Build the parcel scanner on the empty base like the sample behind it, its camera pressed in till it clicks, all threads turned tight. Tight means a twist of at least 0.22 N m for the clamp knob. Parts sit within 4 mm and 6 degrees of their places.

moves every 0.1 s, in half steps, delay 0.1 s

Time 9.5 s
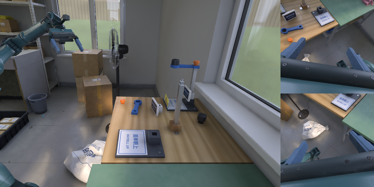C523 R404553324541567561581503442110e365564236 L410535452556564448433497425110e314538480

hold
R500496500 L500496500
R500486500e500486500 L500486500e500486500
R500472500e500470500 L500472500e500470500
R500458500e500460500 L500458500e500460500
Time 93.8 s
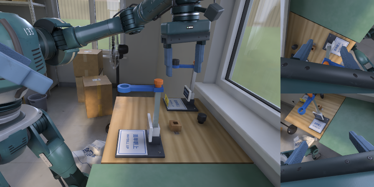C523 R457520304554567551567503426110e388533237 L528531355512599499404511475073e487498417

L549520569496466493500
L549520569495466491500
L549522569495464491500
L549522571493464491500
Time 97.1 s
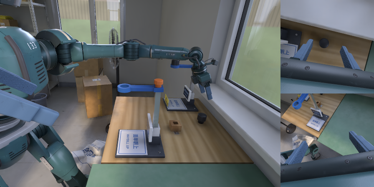C523 R457533304554567551567503426110e387545237 L582581431542591501505499400073e485532446

R500542500e500544500 L500544500e500544500
R500538500e502540499 L500538500e500540500
R500540500e502542499 L500540500e500540500
R500542500e500544500 L500542500e500544500
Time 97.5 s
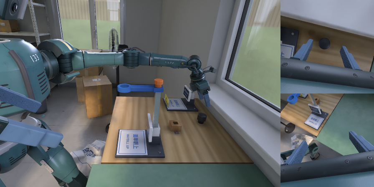C523 R457542304554567551567503426110e387554237 L582590431542591501505499400073e485541446

R500540500e500540500 L500540500e500540500
R500532500e504534501 L500532500e500534500
R499520498e508528500 L500520500e500528500
R500508500
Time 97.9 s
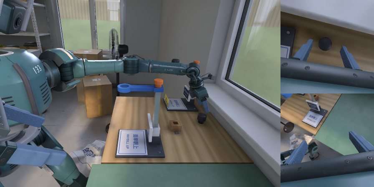C523 R457551304554567551567503426110e387563237 L582599431542591501505499400073e485550446

hold
hold
hold
hold
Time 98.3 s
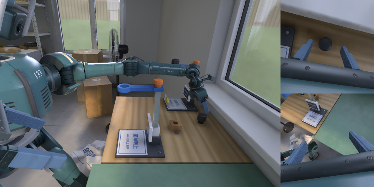C523 R457551304554567551567503426110e388564237 L582599431542591501505499400073e485551446

L500520500502502499500
L502540501502502499484
L503550503
L505548503501500498500
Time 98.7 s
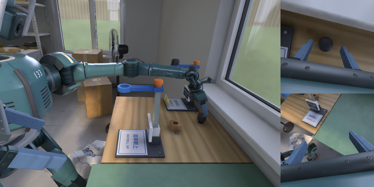C523 R457552304554567551567503426110e388565237 L582604431542591502504500400068e485553445

L507542502
L506538500
L504522499
hold
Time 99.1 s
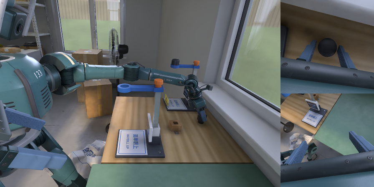C523 R457552304554567551567503426110e388565237 L583613432543590502504501400057e486557444

hold
L500500500500500500460
L501500502500500500460
L500500500500500500460
hold
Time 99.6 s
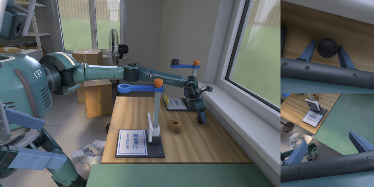C523 R457552304554567551567503426110e388565237 L583614432543590502504501400057e486558443

hold
L500500500500500500460
L500500500500500500490
L500500500500500500490
L500500500500500500490
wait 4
L498480501
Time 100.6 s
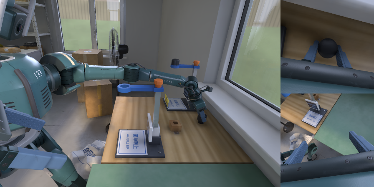C523 R457552304554567551567503426110e388565237 L583614432543590502504501400044e486558443

L494456500500502500500
L478438494501506502500
L457434489501510504500
L440432486501516504500
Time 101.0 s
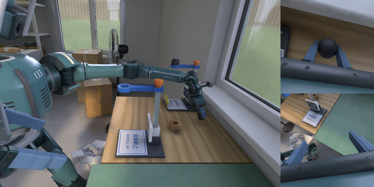C523 R457552304554567551567503426110e388565237 L581606431543590502502501400044e484554447

L428432481501522504500
L421432478501526504500
L419434477501526504500
L418438475501524504500
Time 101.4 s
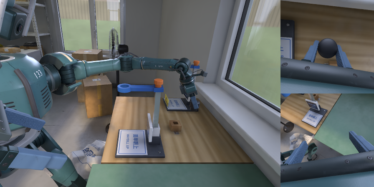C523 R457552304554567551567503426110e388565237 L566591427541591496486502401044e477549461

L418440473502524506500
L416440474501526504500
L416440474499526504500
R500500500 L415442472499526502500
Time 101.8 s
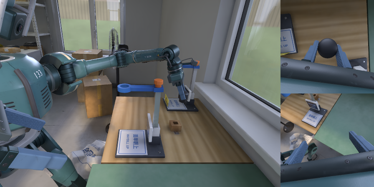C523 R457552304554567551567503426110e388565237 L548578421537592490468503405044e469546470

L415444470501526502500
L415444470501526502500
L415444470499526502500
L414446468499526502500
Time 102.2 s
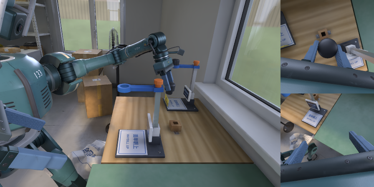C523 R457552304554567551567503426110e388565237 L530565415534593483451502413044e464544475

L414448466498526501500e490484507
L413448464498526501500e491478505
L413450462498526501500e499480496
L414452460498526499500e502482493
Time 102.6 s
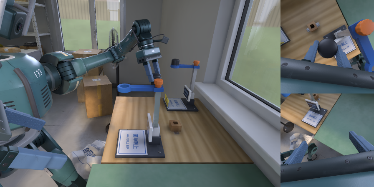C523 R457552304554567551567503426110e387564237 L511553408530592476435501424044e462541477

L415454455498526499500
L416458451498524499500
L420464446498524499500
L437476445498520499500
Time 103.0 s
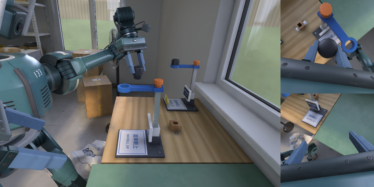C523 R457552304554567551567503426110e387564237 L493543398527591470422502437044e463537474

L456490448498516499500
L477504455
L492512463
L500510479
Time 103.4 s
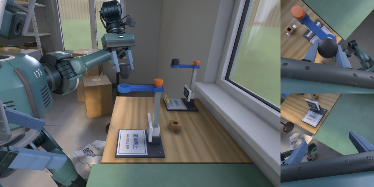C523 R457552304554567551567503426110e387564237 L483541387524591466416502446044e467532469

L500504494
hold
L500500500
L502502499
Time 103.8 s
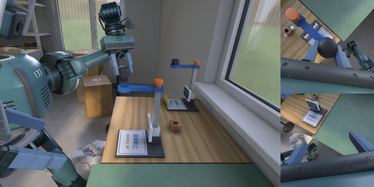C523 R457552304554567551567503426110e387564237 L483542385524591465416502446044e468532468

L503512497498500501500
L503524495496502499500
L503524495
L501518498
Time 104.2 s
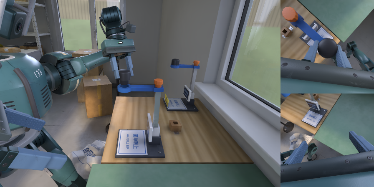C523 R457552304554567551567503426110e387564237 L483546384524590463415501447044e468534469

L500516500
L501514502
L500508500
hold
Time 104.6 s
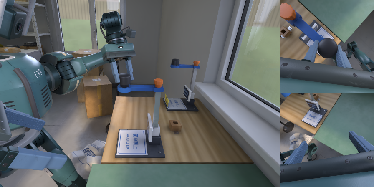C523 R457552304554567551567503426110e387564237 L483549384524590463415501447044e467536470

hold
hold
L498510501
L498520501
L498524501
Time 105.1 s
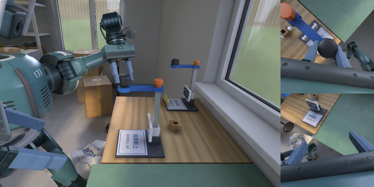C523 R457552304554567551567503426110e387564237 L483550384524590463415501447044e467536470

L498524501e492504508
L498528501
L501534502
L502534501
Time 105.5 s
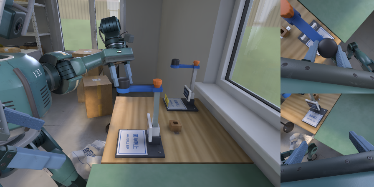C523 R456552304554567551567503426110e387564237 L482553384526589463415502447044e466537472

hold
hold
L508520500
L510506499
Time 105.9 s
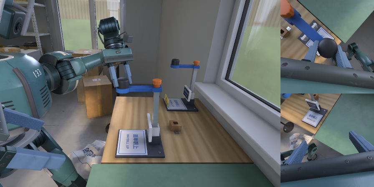C523 R456552304554567551567503426110e387564237 L482553384527589462415503447044e465537472

L510496499
L508488498
L504488499
hold
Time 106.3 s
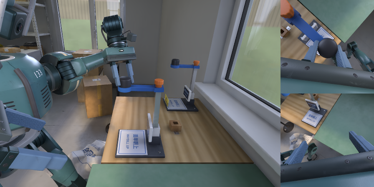C523 R457552304554567551567503426110e388564237 L484551384524590463415500447044e467537471

hold
L501496502
L501498502
L498504501
L498510501502498499522
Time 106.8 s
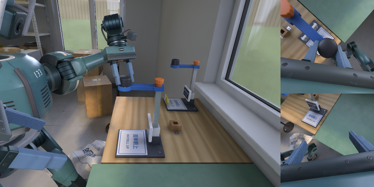C523 R457552304554567551567503426110e388564237 L484551384524590463415501447044e467536471

L498508501
hold
hold
hold
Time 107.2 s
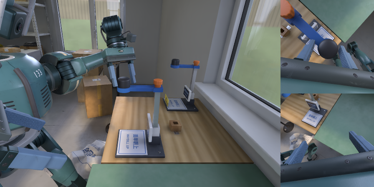C523 R457552304554567551567503426110e387564237 L484552384524590464416501447066e467537471

hold
L498498501
L497482505
L494464510
L491450513
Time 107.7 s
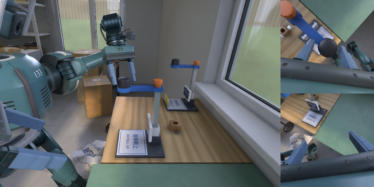C523 R457552304554567551567503426110e387564237 L483549385524590464416501447066e467536471

L490438515
L488436518
L488436516e495472495
L491444513
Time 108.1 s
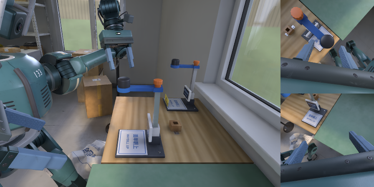C523 R457552304554567551567503426110e387564237 L481536388524590464415501447066e467532469

L493456510
L496476507
hold
hold
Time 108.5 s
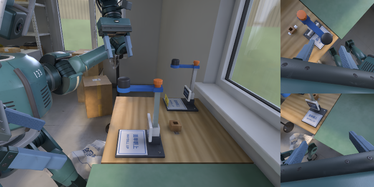C523 R457552304554567551567503426110e388564237 L479528390524590464415501447066e466527467

hold
hold
hold
hold
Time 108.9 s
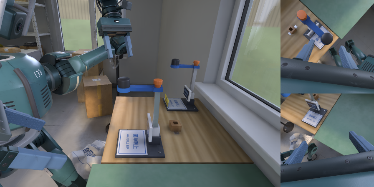C523 R457552304554567551567503426110e388564237 L479528390524590464415501447066e466527467

hold
hold
hold
hold
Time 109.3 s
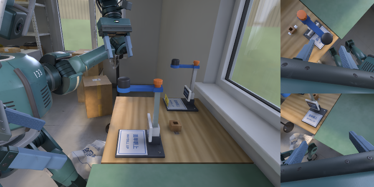C523 R457552304554567551567503426110e388564237 L479528390524590464415501447066e466527467

done
